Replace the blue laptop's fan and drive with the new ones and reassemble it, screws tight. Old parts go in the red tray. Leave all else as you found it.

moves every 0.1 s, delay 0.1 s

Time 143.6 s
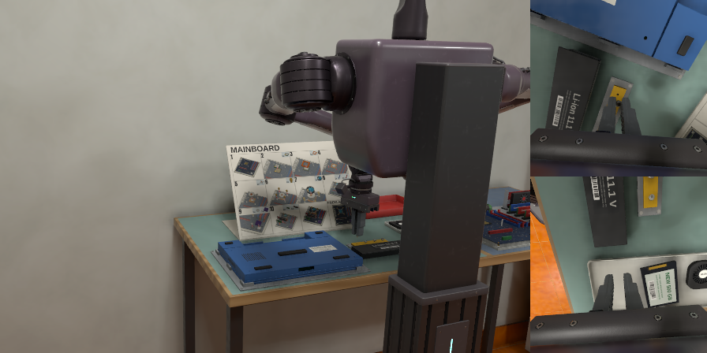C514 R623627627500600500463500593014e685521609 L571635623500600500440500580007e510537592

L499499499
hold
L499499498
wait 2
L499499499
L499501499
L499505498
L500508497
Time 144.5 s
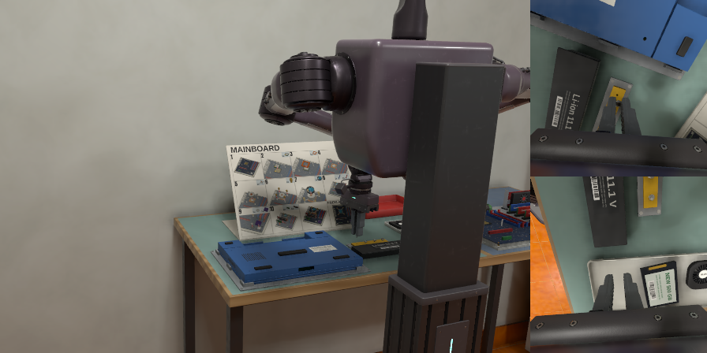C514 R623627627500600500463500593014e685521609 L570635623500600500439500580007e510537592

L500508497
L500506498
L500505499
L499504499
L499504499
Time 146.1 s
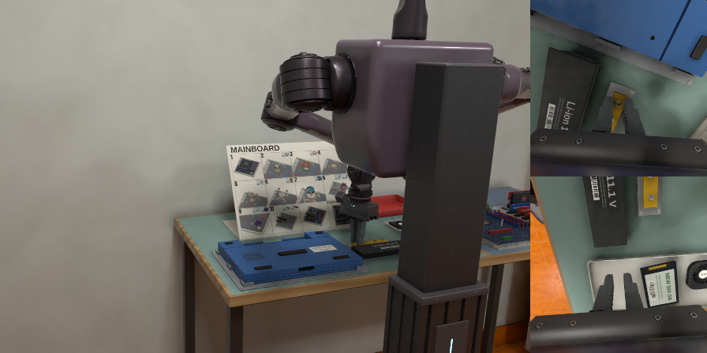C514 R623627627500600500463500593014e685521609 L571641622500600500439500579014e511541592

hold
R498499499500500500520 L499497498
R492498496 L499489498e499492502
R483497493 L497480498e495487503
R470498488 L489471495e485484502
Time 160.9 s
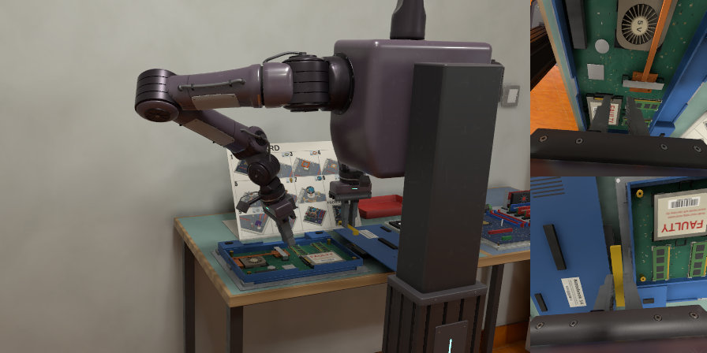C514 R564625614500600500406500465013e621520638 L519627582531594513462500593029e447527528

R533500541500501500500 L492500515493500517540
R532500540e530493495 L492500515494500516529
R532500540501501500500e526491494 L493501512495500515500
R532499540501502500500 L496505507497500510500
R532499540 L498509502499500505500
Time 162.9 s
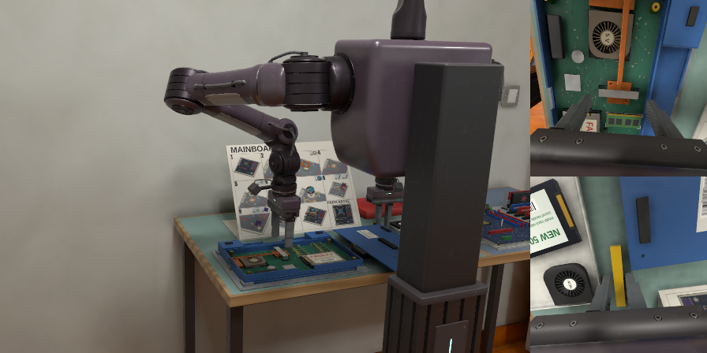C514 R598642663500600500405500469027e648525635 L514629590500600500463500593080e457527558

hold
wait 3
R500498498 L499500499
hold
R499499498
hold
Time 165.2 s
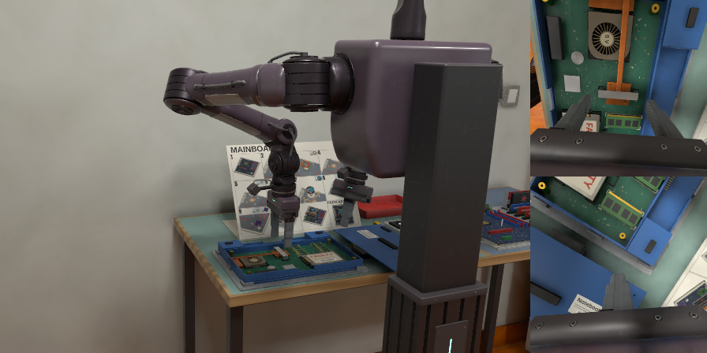C514 R559630624478596483419492557000e642533635 L514629590500600500463500593080e456527557

R460499464493527504500
R461500465493526505500e482520497
R467506471494522504500
R477514478495516503500
R488517488497509502500
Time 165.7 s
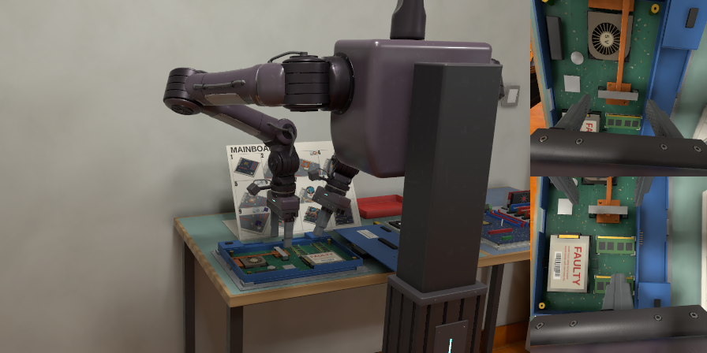C514 R538631605463592484455498590000e632545633 L514629590500600500463500593080e456527557

R497517496
R501515499
R501512500 L501499499
R501507500
hold
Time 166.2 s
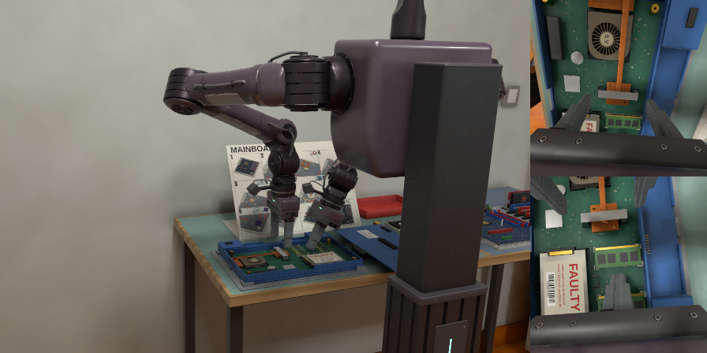C514 R534639602460590484463500593000e630551631 L514629590500600500463500593080e456527557

hold
L500509500
L500517499e504507504
L499518498500499500500e503507503
L499515499
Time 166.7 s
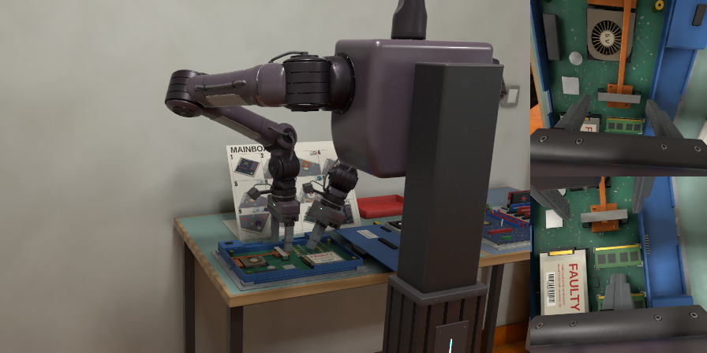C514 R534639602460590484463500593000e630551631 L514633589500600500463500593080e457529558

L500510500
L501505500
hold
hold
L499499500500500500460
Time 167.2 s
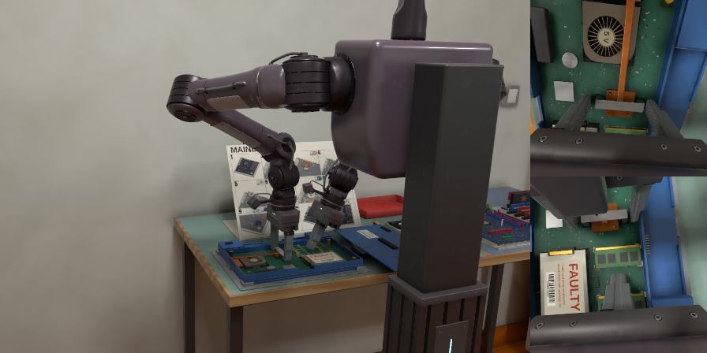C514 R534639602460590484463500593000e630551631 L514638589500600500462500592080e458531559

L499499500500500500460
L500500500500500500460
hold
hold
L500499499500500500460
L500499498500500500490
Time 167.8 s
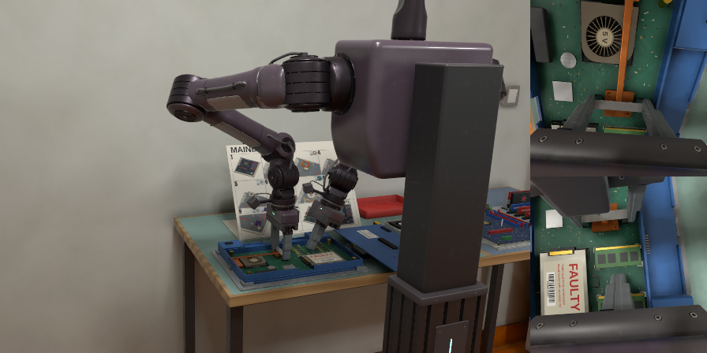C514 R534639602460590484463500593000e630551631 L514638590500600500462500592067e458531559

L500499498500500500490
L500499498500500500490
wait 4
L500497498
L500495498
L500495499
L500494500
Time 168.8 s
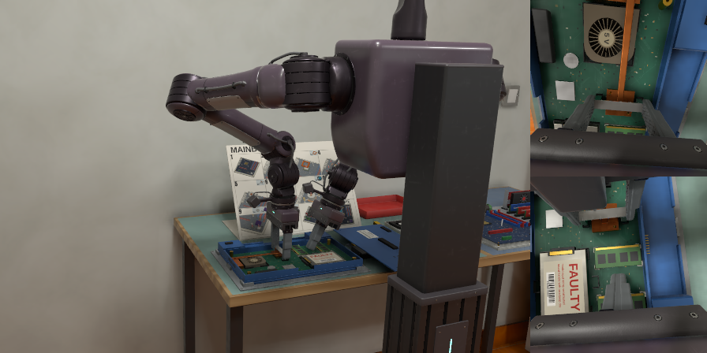C514 R534639602460590484463500593000e630551631 L514637589500600500462500592067e457531558

L500488500
L500481501500499500500
L498476508500491500500
L495476516500481500500
L492485524499471500500e501493504
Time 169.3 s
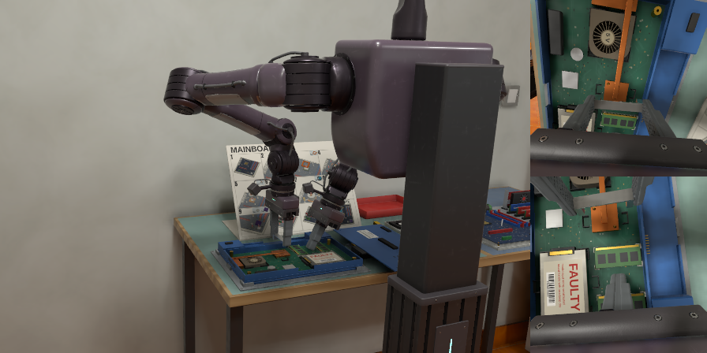C514 R534639602460590484463500593000e630551631 L513628592500600500453500588067e456527557

L491494529499463500500e505499508
L492498532500460500500e506503509
L491500533501460500500e507503510
L491500533501460500500
L491500533500460500500
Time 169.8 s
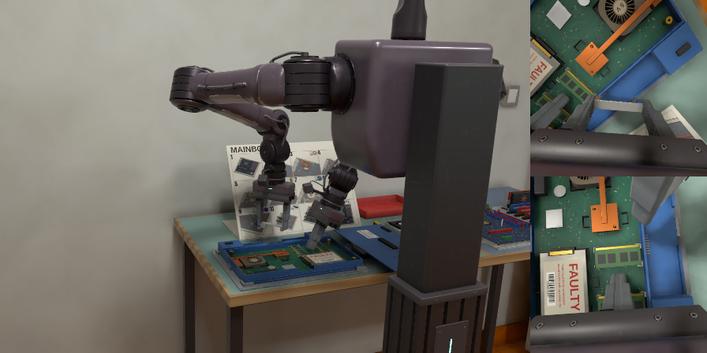C514 R534639602460590484463500593000e630551631 L507625609500600500406500535067e459526561

L491502530500460500500
L492505527500461500500
L494510522501469500500
L495517517501479500500
L497524511501489501500
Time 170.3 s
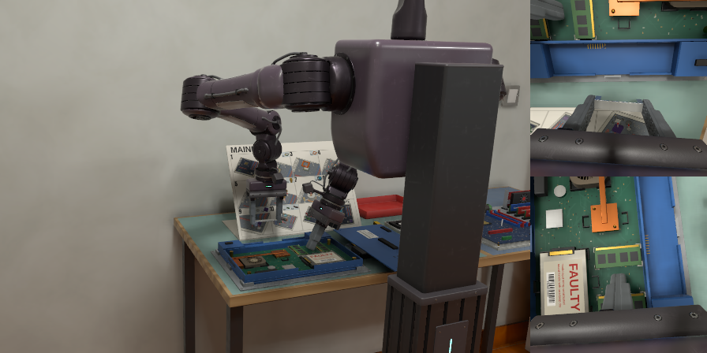C514 R534639602460590484463500593000e630551631 L503629624500600500405500468067e464532567

L498528506500497500500e511511508
L499526502500500500500
L500520500
L500513498
L500505500500500500513
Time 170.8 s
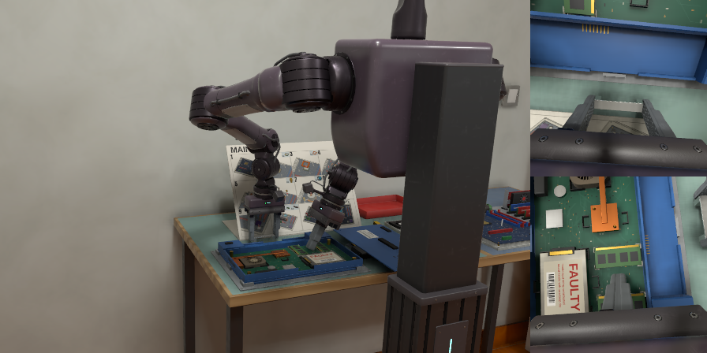C514 R534639602460590484463500593000e630551631 L502642626500600500407500462067e468538570

hold
L500500499
hold
hold
hold
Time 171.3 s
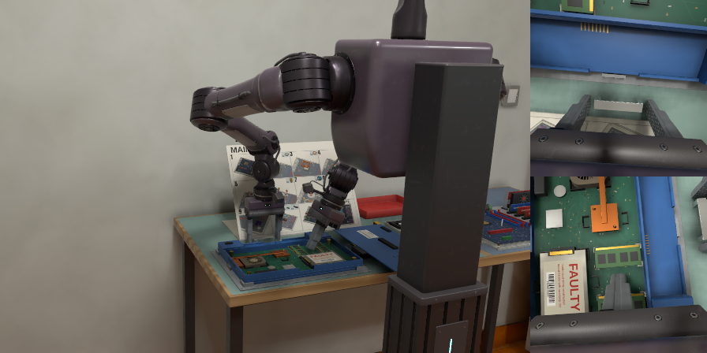C514 R534639602460590484463500593000e630551631 L502643626500600500407500462080e469539570

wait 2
L500490499
L500480498500501500470
L502470494500502500500
L503465488500506500500
L505473482500520500500e488482492
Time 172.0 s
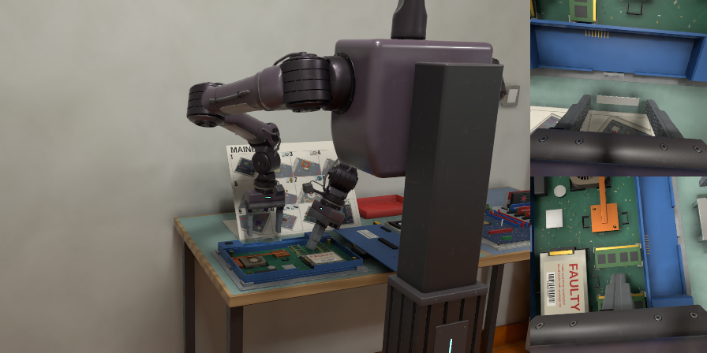C514 R534639602460590484463500593000e630551631 L502635625500600500407500464080e466535569

L506485477500533500500e490486492
L507494473500539500500e491491491
L508498469499540500500e492491492
L509500467499539500500
L509500468500539500500
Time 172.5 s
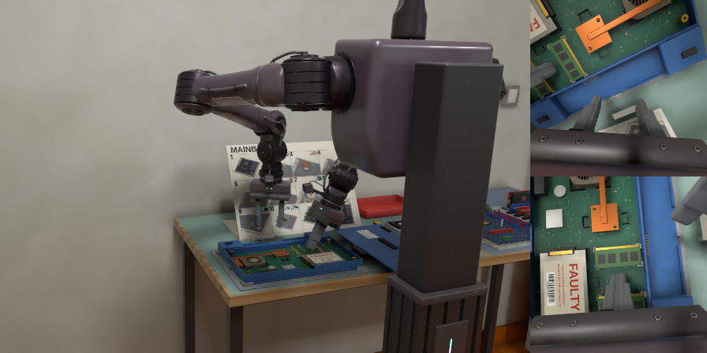C514 R534639602460590484463500593000e630551631 L506627612500600500403500522050e460528563

L509500467500540500500
L509499468500539500500
L509500469499537500500e496493496
L508501472499533500500
L505506482500522500500
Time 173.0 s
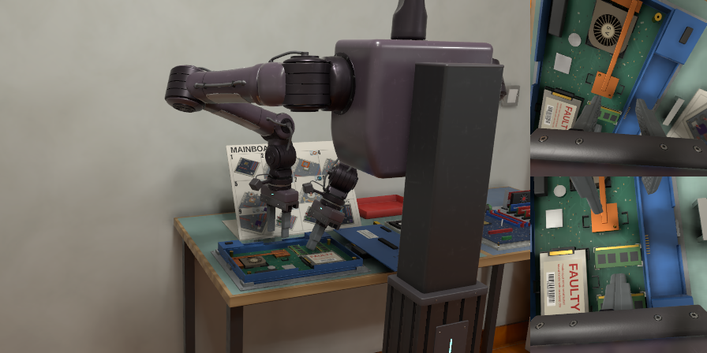C514 R534639602460590484463500593000e630551631 L512626594500600500444500583050e457525558

L502510492500510500500
L501507498
L500502500
hold
hold
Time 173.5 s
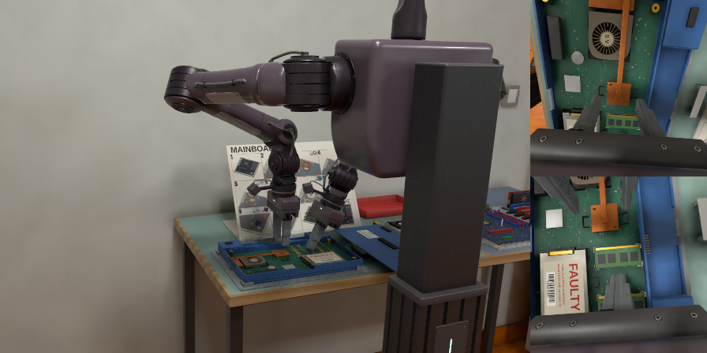C514 R534639602460590484463500593000e630551631 L514629590500600500463500593050e457526558

L500508499
L500517499
L500519500500499500500
L499516500
L500511500
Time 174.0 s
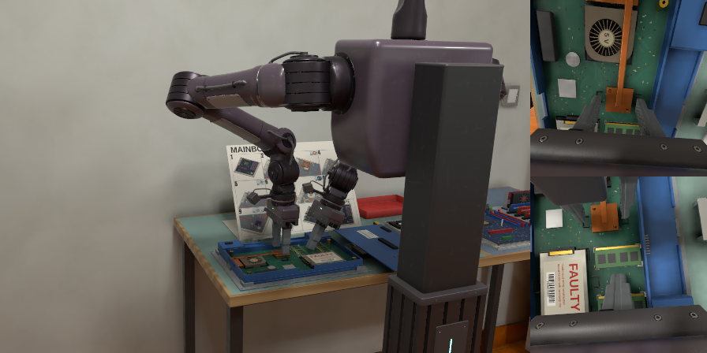C514 R534639602460590484463500593000e630551631 L514636590500600500462500592050e457529559

L500505499
L500501500
L500500500
L500500500500500500460
L500500500500500500460
L500500499500500500460
hold
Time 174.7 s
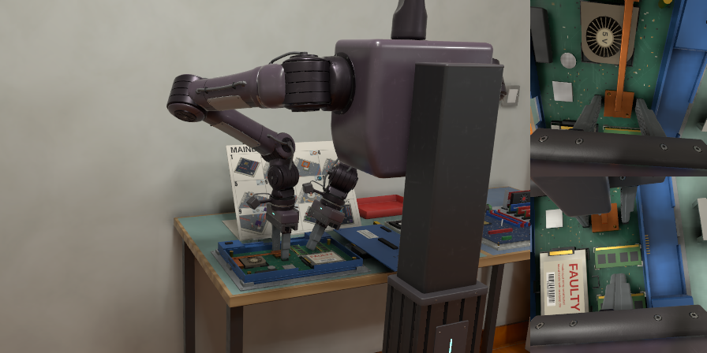C514 R534639602460590484463500593000e630551631 L514639590500600500462500592050e458531559

L500500499500500500460
L500499499500500500490
L500499499500500500490
L500499499500500500490
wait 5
L500498500
L500496499
L500494499
L500491499
L500483500
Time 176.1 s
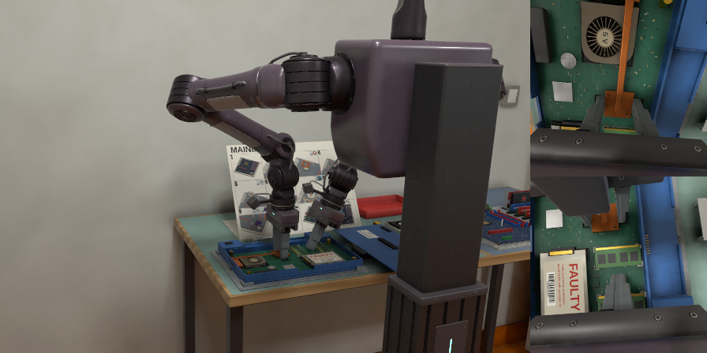C514 R534639602460590484463500593000e630551631 L514639589500600500462500592039e458531559

L499476501500501500500
L494472504500506500500
R501505500 L487475509499513500500e495479496
R501497499 L478483517499524501500
R502487499500500499540 L472493521500533501500
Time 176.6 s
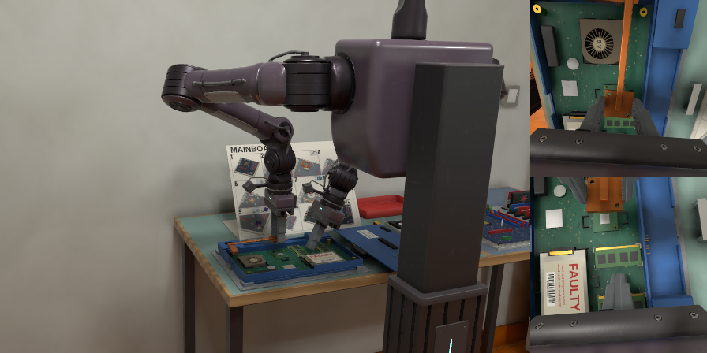C514 R534639602460590484463500593000e630551631 L511627591501600500471500596039e455524556

R502473494501500499540e498485506 L469498522500536500500
R504468487502500496540 L468499523500537500500
R506477482503499491540 L468498524501537501500
R508489479505500486540 L468499523501537501500
R509495477506500483540 L468500524500538500500e505490508
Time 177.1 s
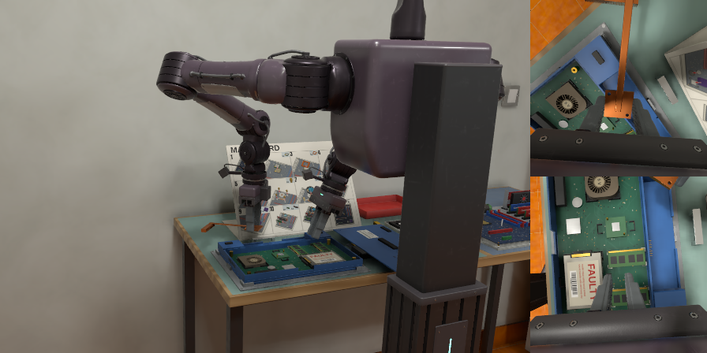C514 R536627597467594486462500593025e626545634 L493625604500600500538500593039e454518554

R509498475506500483537e445489497 L468501523500538500500e507490511
R510500476506500484500e444484494 L472503522501536501500e506496512
R510501478505500486500e450484491 L478507518501533501500e504507510
R507506485503500491500e467490491 L484515512500523501500e505513508
R504510494502500496500e483496494 L489521508500511500500
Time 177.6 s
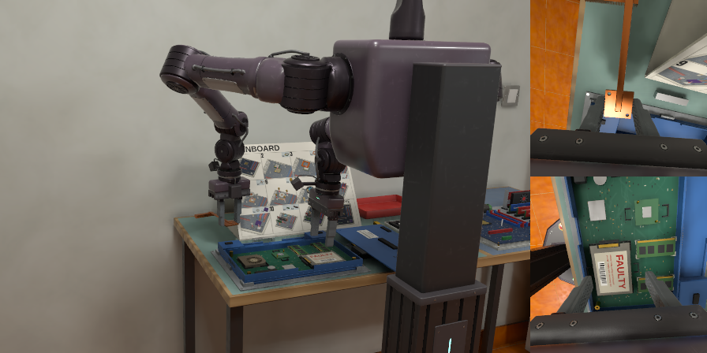C514 R541626585496600498463500593077e598539630 L476627616500600500588500547039e456515557

R503507498 L495526505
L499527502501501501500
L501523500
L501517499
L501509498
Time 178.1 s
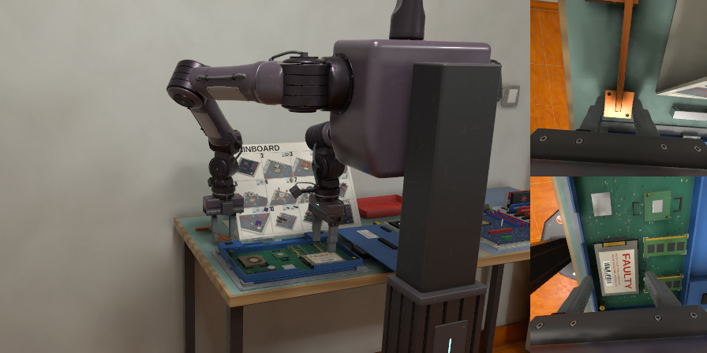C514 R542629583500600500463500593077e594538629 L472641618500600500593500537039e459524562

L501505498499500499511
R501500500 L501503498
hold
hold
hold
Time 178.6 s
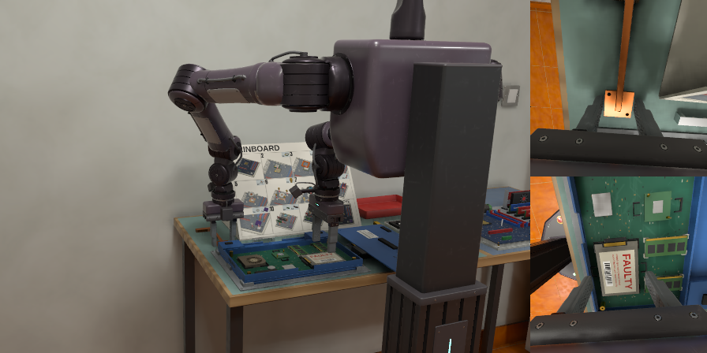C514 R542629583500600500463500593077e594538629 L472644618500600500593500537050e459525563

hold
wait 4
R502500500
hold
hold
hold
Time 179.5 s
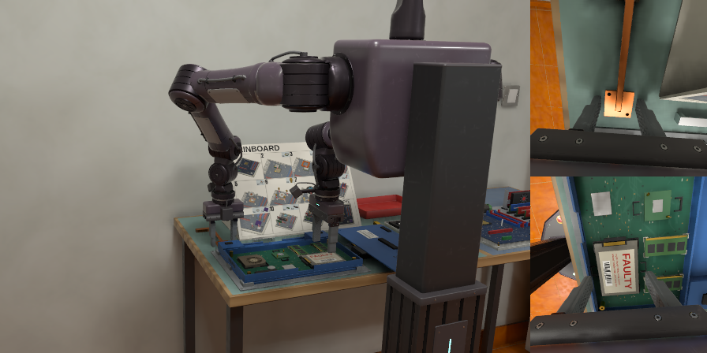C514 R542629583500600500463500593077e594538629 L472644618500600500593500537050e459525563

R501500499500500499500 L501490499
L501479498500499500526
L503466495
L507461488500496500500
Re501501500 L511469481500482500500e490485483
L514483474500467500500
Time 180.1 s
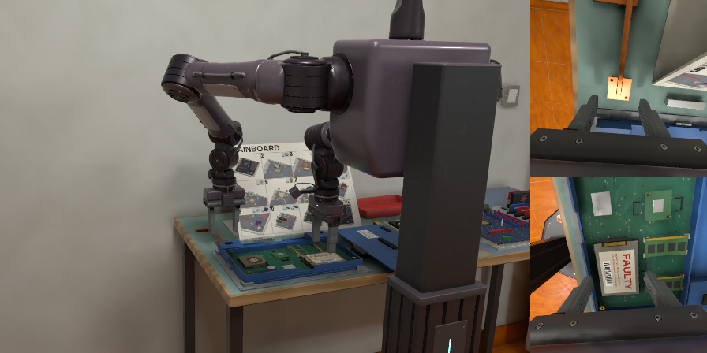C514 R542630583501600500463500593077e594538629 L473631616501600500592499540066e456519557

L517493468499461500500
L519498464499460500500
L519499462500459500500
L520499462500459500500e492504480
L521500462500460500500
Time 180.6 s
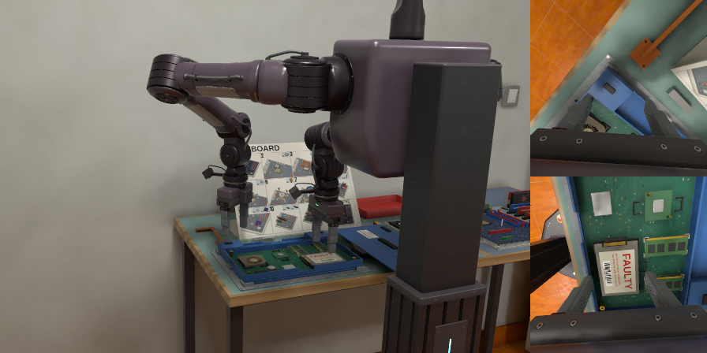C514 R542630583501600500463500593077e594538629 L483627598500600500543500590076e450520544

L520500463500460500500
L519499464499461500500
L517500467499466500500
L512506479500478500500
L506510491500490500500
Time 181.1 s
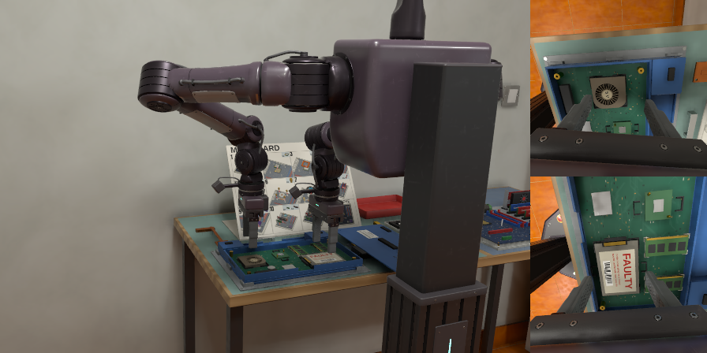C514 R542630583501600500463500593077e594538629 L494627579500600500471500596076e447523533

L502507497
L501502499500499500500
hold
hold
hold
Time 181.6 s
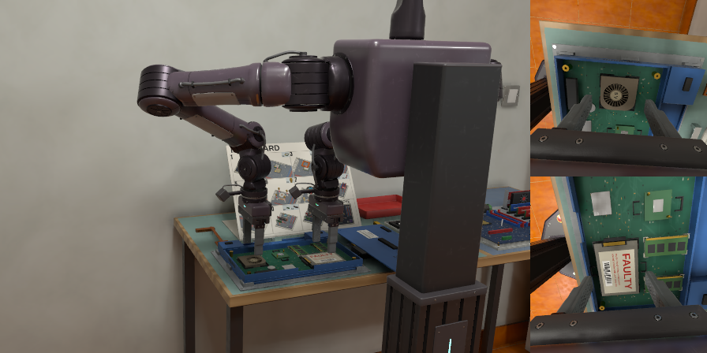C514 R542630583501600500463500593077e594538629 L495630577500600500462500593076e447525533

hold
L501499501
L502499501
hold
hold
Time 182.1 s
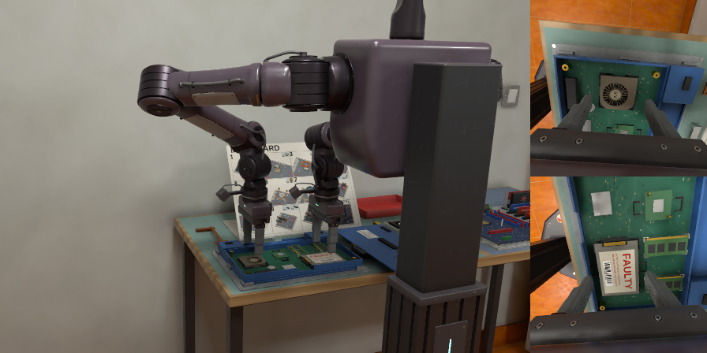C514 R542630583501600500463500593077e594538629 L495630577500600500462500593076e447525533

hold
R501508499e496495500 L501508499
R501516499e494495499 L501516499
R501518500e496501498 L500518499
R501516500e499505498 L501516499
R501510500e500504499 L501510499
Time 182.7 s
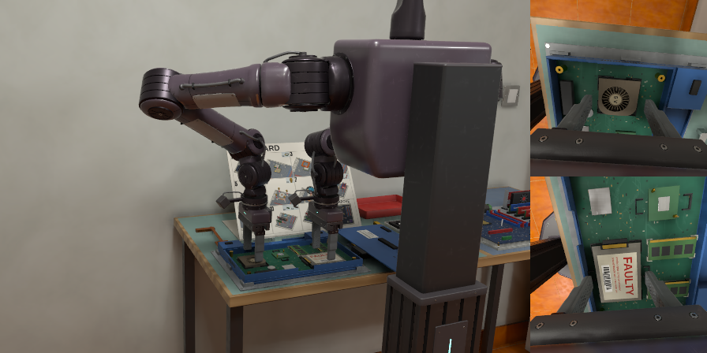C514 R542635583501600500463500593077e592538628 L495635577500600500462500593076e448527535

R501505500 L501504499
L501501499
hold
hold
R501499499500500501460 L501499500500500500460
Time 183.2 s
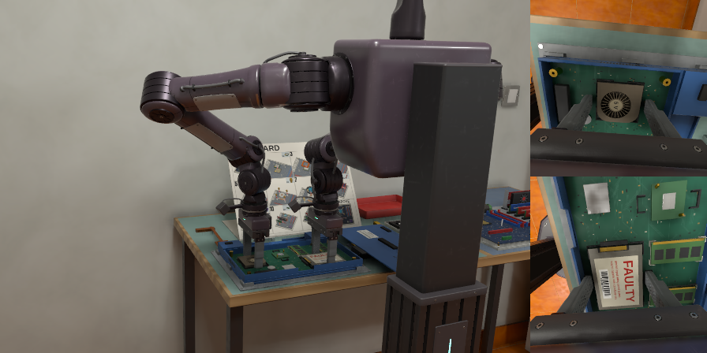C514 R542639583501600500463500593077e592539627 L495639577500600500462500593076e448529535

R501499499500500501460 L501499500500500500460
R502500499500500500460 L501499500500500500460
R502500499500500500460
R502500499500500500490 L501499499500500500460
R501500500500500500490 L501499499500500500490
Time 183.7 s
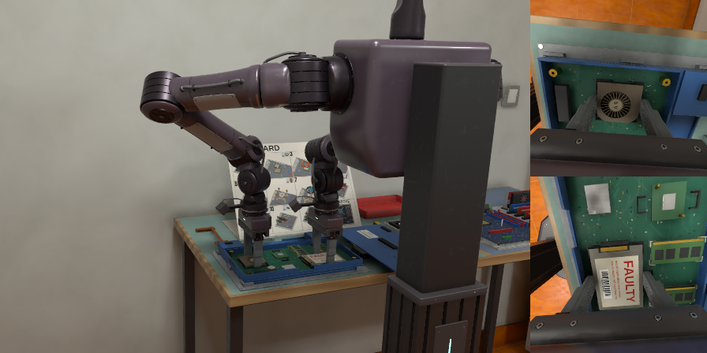C514 R542638583500600500463500593069e592539628 L495639577500600500462500593061e448528535

R501500500500500500490 L502499499500500500490
L501499500500500500490
L501500500
hold
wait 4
R502491499 L501493499
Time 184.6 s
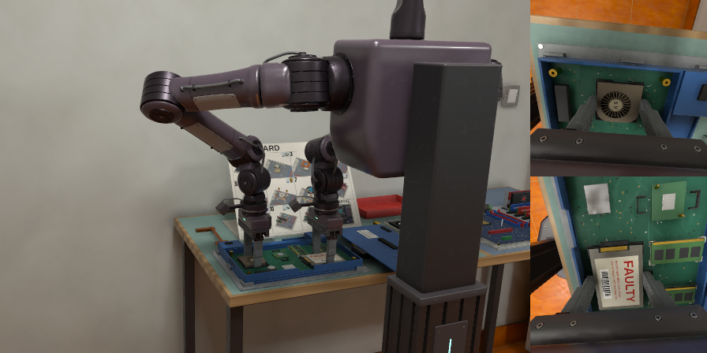C514 R542638583500600500462500593069e592539628 L495639577500600500462500593061e448529535

R502480500 L501484499e499490499
R504467502e501474507 L502474500500500501500e498486499
R510460506e506463510 L505467501
R522467515e523469514 L513467507
R533480525e538479515 L522472514
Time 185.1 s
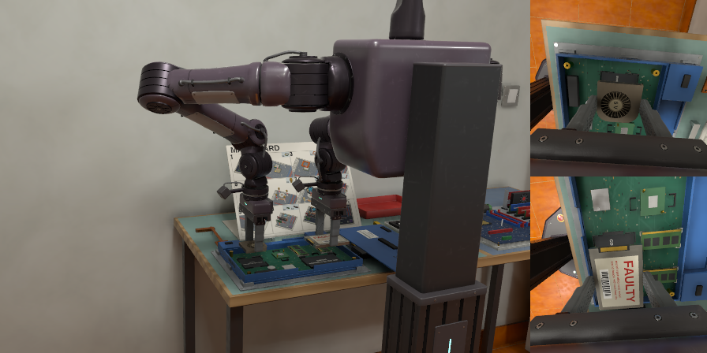C514 R545624586500600500462500593069e594529631 L496627577500600500462500593061e448523534

R540490531 L528482518
R542497532 L528492519
R541500531 L521498513
R540499530 L514499507
R538499528 L507500502
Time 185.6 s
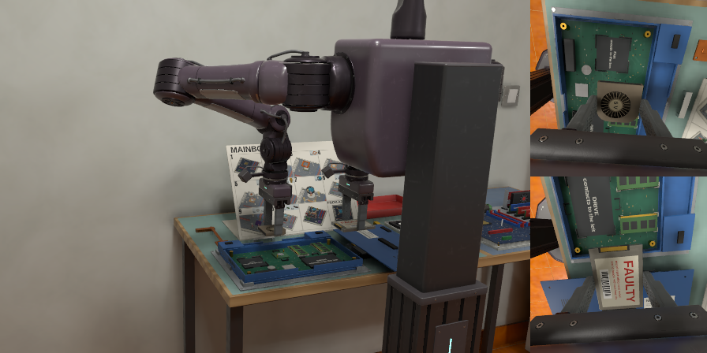C514 R566620604500600500463500593069e620521638 L509620587500600500462500593061e452522549

R535499525
R527499520
R517499513
R508500506
hold
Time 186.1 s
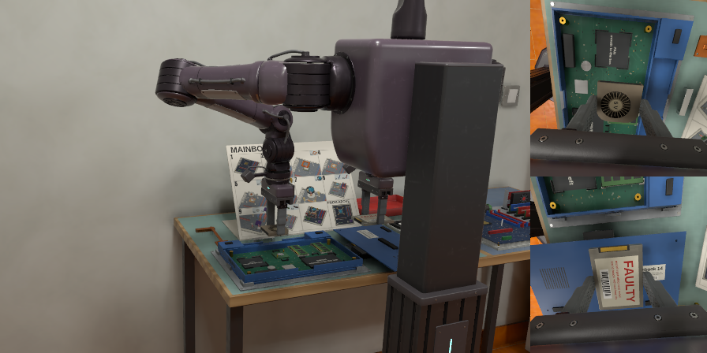C514 R580620616500600500462500593069e643518636 L510620587500600500462500593061e453522551

R500499499 L500499499
hold
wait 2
L500500499
hold
hold
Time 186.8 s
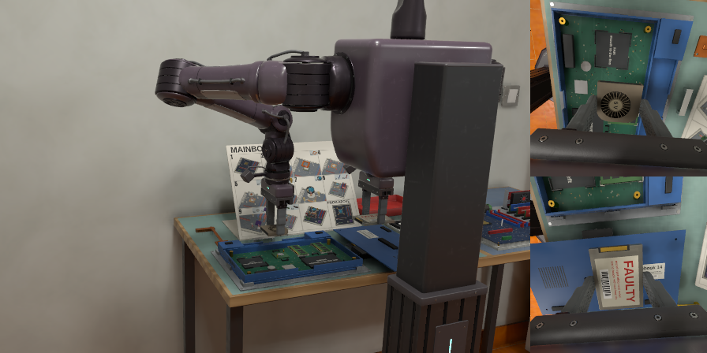C514 R580620616500600500462500593069e643518636 L509620587500600500462500593061e453522551

L500499499
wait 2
B500498500
B502490500
B504478500
B506467500
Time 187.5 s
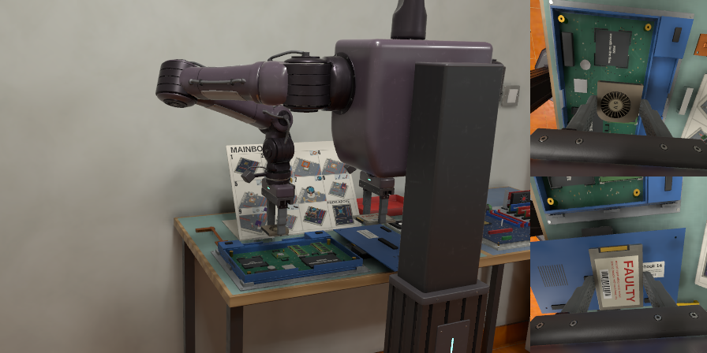C514 R582620617500600500462500593069e644518637 L511620588500600500462500593061e454522552

B508458500
B510450500
B510444500
B511441500
B511441500
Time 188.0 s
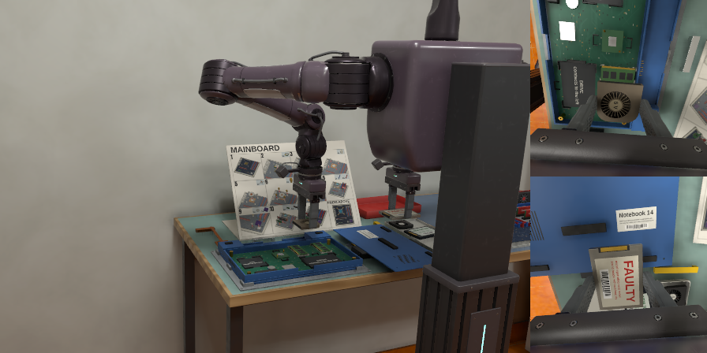C514 R605620632500600500463500593069e665518651 L535620604500600500462500593061e475522566

B511442500
B510445500
B509450500
B508457500
B506465500
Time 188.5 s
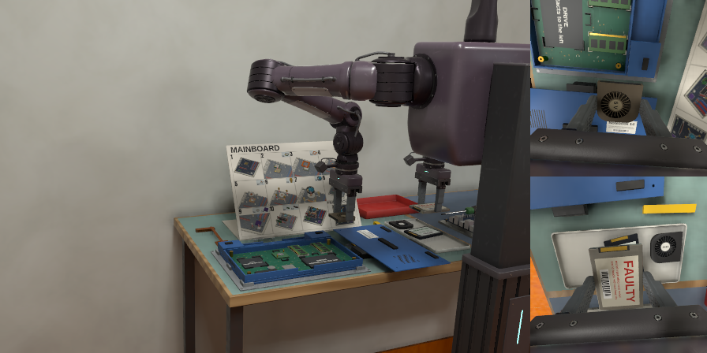C514 R632620649500600500462500593069e692518668 L561620621499600500462500593061e502522583

B504476500
B503487500
B504494500
B511491500
B522481500
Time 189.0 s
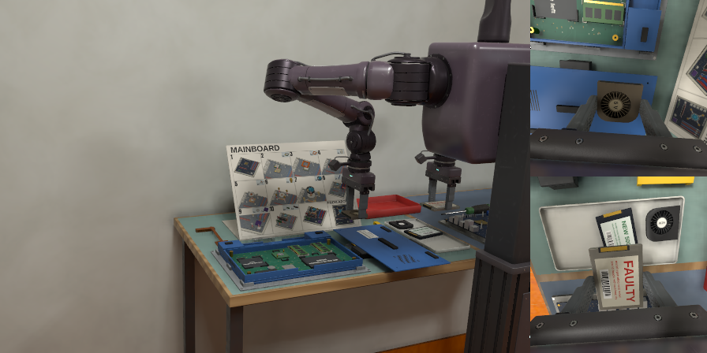C514 R639620655500600500462500593069e702518675 L569620626500600500462500593061e512522589

B532472500
B536468500
B534470500
B526477500
B513488501
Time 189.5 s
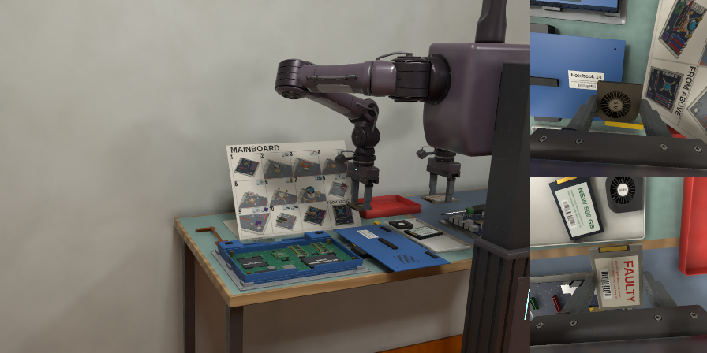C514 R648621679500600499463501593069e709518695 L577621650499600499462501593061e519522611

hold
hold
hold
hold
hold
